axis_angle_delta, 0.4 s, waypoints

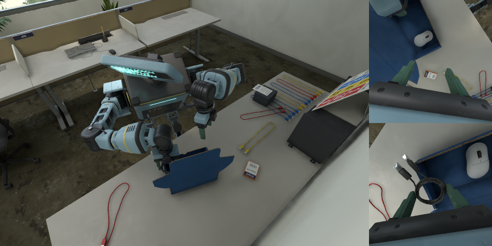R 545 -89 123, 9 -3 -100, 16 99 -2, 72. L 527 108 283, 8 7 -99, -73 69 -1, 73. Base. Camera 992 -138 912, -64 20 -74, 34 94 -4

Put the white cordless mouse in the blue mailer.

right position: 3.4 6.6 -4.6; rotation: 0.01 -0.03 1.00 7.8; gripper: 6.9
left position: 3.3 11.1 -0.6; rotation: 0.00 0.00 1.00 27.9; gripper: 7.6
base: 0.0 0.0 0.0
